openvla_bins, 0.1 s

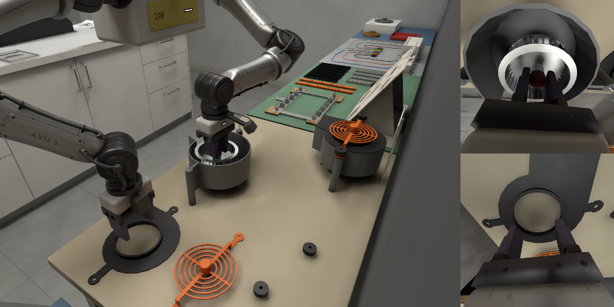R -210 151 643, 0 84 54, 54 -46 70, 60. L -37 -12 805, 1 84 55, -64 42 -64, 27. Base. Camera 535, -1 -84 -54

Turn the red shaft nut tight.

128 128 128 128 128 128 162 128 128 128 128 163 150 1 128 128 128
